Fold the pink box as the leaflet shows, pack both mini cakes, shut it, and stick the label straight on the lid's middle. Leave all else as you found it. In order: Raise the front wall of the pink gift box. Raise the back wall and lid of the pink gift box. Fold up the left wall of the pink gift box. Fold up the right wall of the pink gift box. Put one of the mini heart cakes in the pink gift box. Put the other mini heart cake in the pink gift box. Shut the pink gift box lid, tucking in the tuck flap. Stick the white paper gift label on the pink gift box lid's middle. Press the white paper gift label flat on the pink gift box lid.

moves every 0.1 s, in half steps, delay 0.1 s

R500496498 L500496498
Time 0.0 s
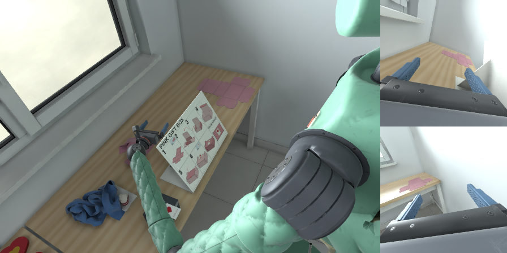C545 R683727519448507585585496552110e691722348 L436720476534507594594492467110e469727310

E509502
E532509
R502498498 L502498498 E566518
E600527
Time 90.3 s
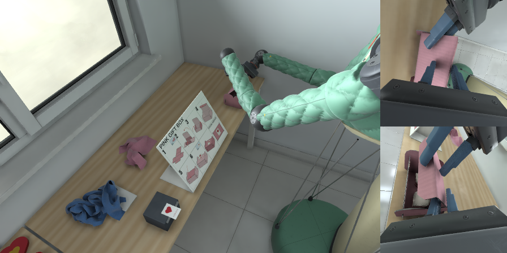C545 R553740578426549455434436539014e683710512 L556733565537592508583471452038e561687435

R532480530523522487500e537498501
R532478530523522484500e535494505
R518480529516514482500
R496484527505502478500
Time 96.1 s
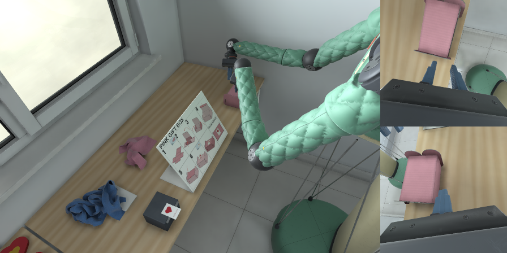C545 R541741586482577439404500529000e649687540 L549729535500596528586514452034e554705399

R508490494500512500500 L456482392507498518500e469512399
R509490492500510500500 L455484395507498518500e470506400
R508492494500512500500 L454490393505498516500e472502396
R506490492500512500500 L451492395507498515500e474496395
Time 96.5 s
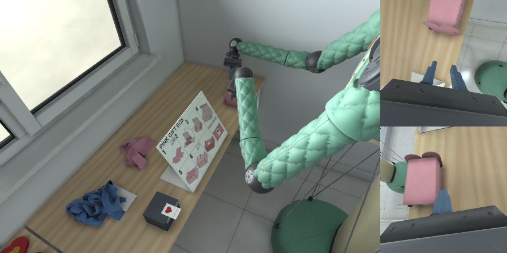C545 R542739585477577440407500537000e654690538 L540726513488594533585527454034e548708376

R509492492500510500500 L447496396507498518500e475492394
R509490492498510501500 L445500395507498518500e477490390
R509490492500512500500 L445502398507498518500e480484390
R508490494500512500500 L445504398505498516500e483480387
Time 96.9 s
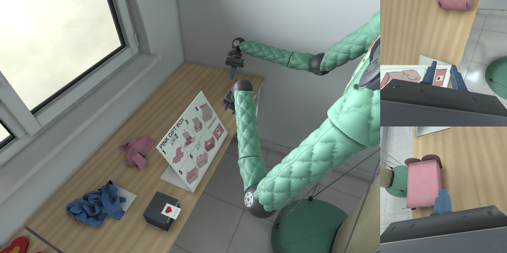C545 R544738584472576442410500544000e658693536 L529726492476590537581539457034e543707352

R507490496500512500500 L445502398507498518500e487474389
R509492492500510500500 L447504396508498516500e489472388
R509492492500510500500 L445504395508498516500e492466385
R508490494500512500500 L445502398507498518500e494460391
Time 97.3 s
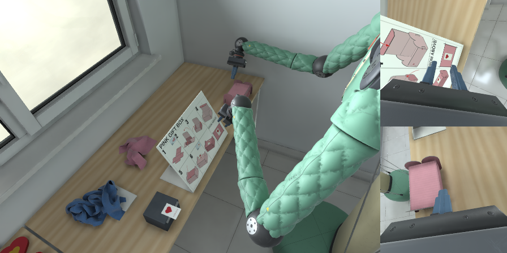C545 R545737583468577445414500551000e662695534 L518727472466584542576551460034e540702327

R509490495500512500500e501508486 L443502395507498518500e496452390
R509490492501510502500 L447502396507498518500e498450393
R508490494500512500500 L445502395507498518500e501446393
R508490494500512500500 L445502398508498516500e503442399
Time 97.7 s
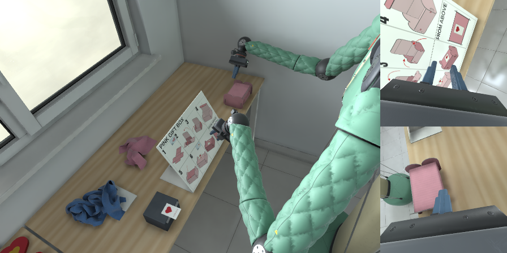C545 R547735582463577448418500558000e665698531 L506728450455577545570562464034e540692303

R508492494500512500500 L445502398508498516500e504438404
R509492495500510500500 L447502396507498518500e507436407
R510492497500510500500 L448502398507498518500e510436414
R511492494498512501500 L449504397507498518500e514436419
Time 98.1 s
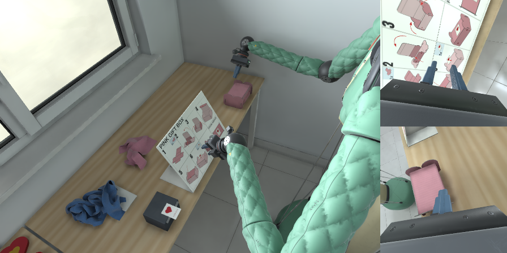C545 R548734581459577451423500564000e668700528 L494728430446569548562571468034e541679281

R509492495498512501500 L452506397507498518500e520440427
R509492495500512500500 L455510395507498518500e528444430
R510490497500510500500 L458512395507498518500e536452437
R512492496500510500500 L462516397507498518500e545464445
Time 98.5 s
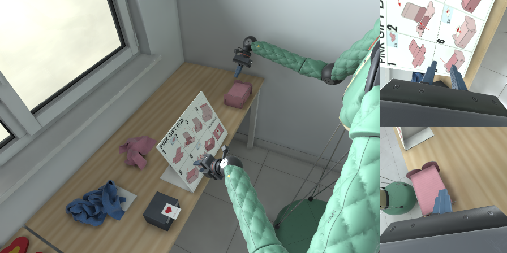C545 R550732580455577454429500571000e672702525 L484730408438559551554580473034e545665264

R510492497500510500500 L465520397507498518500e566486451
R510494497500512500500 L469522399508498516500e598514462
R510492497500512500500 L472524399508496516500e635546475
R510490497501510502500 L471522397507496518500e661570495
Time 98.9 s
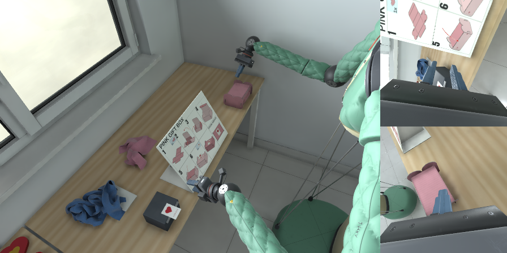C545 R552731579451577458435500576000e675704523 L476735387431549554545587478034e559660252

R510492497501510502500 L471522395508496519500e669584514
R510494497500510500500 L472520402507496518500e649578528
R509494498498510501500 L476516417504498515500e613564534
L482510443503498510500e572544531
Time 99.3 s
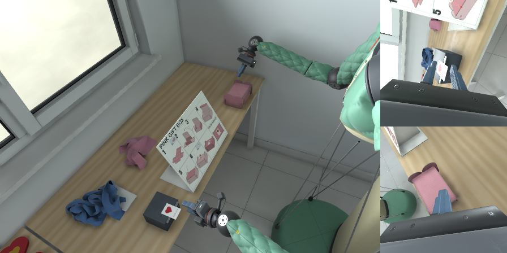C545 R554730578448577462441500580000e678706520 L470740367425538554535592483034e591673252

R504498499500504500500 L488508460504498507500
L493500482
L499498493
L502496499
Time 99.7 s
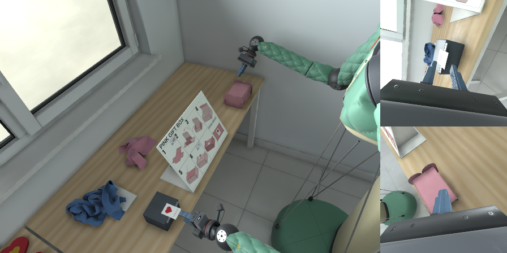C545 R554729578447576463443500582000e678706519 L468742360424534555531594484034e602679256

hold
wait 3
R504500502 L503496503
R505500503 L504496505
hold
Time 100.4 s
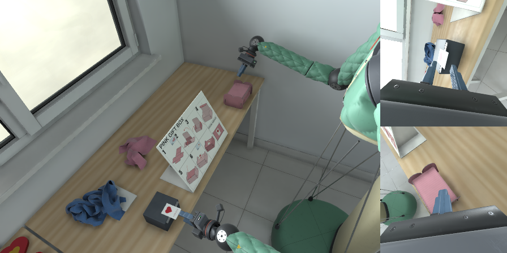C545 R554730578447576463443500582000e679706519 L468742360423534554531594484034e603679256

hold
hold
L498504504501498502500
L492510506
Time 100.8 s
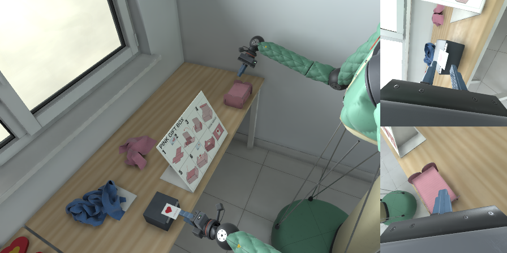C545 R554730579447576463443500582000e679706519 L468741360423534554531594484034e603679256

L484514513500498500500e493532529
L475512517498498501500e480528529
L472506520e471522524
L473500517e465510513
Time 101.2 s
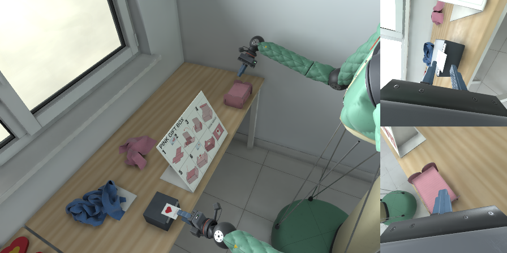C545 R554730579447576463443500582000e679707519 L465745363422534553531594485034e602685261

L483498511e471506508
L492496509e478504505
R503496500 L498496504e487502503
L501496502e490502503
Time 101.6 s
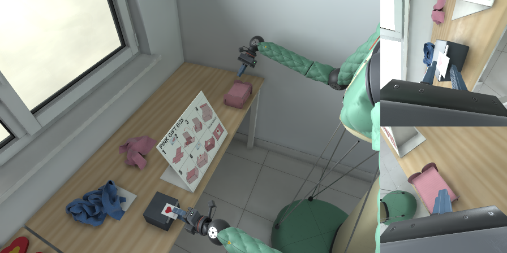C545 R554730579447576463443500582000e679707519 L460745365422534553530594485034e598686263

Le493500504
hold
L503496500500498500466
hold
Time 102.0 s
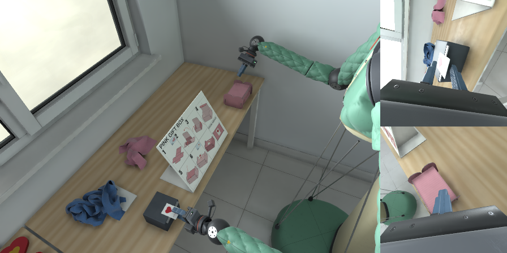C545 R554730579447576463443500582000e679706519 L460745365422534553530594485034e598686263

L503496500500500500500
hold
hold
hold
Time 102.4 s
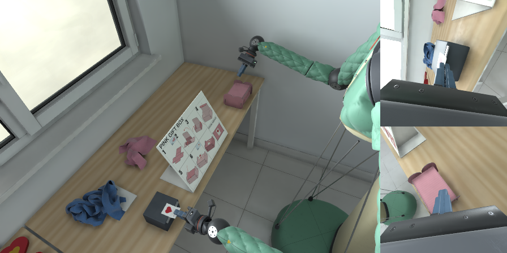C545 R554730579447576463443500582000e679706519 L460745366422534553531594485000e598686264

hold
hold
Le503512510
Le508516516
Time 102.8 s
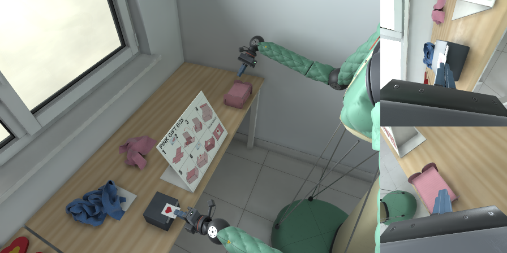C545 R554730579447576463443500582000e679706519 L460745365422534553531594485000e598686264

Le508516516
Le507514515
Le508516516
Le508516516
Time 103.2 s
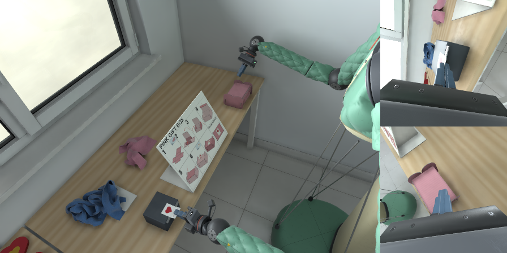C545 R554730579447576463443500582000e679707519 L460745366422534553531594485000e601689266

Le508514516
L503496500
L503490500e502506509
L506478501e504502502
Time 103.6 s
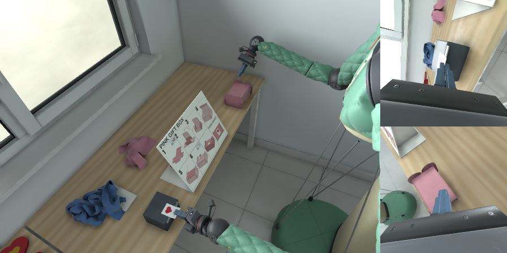C545 R554730579447576463443500582000e679707519 L460745365422534553531594485000e603691268

L513462500
L521452506
L530446524
L536452548
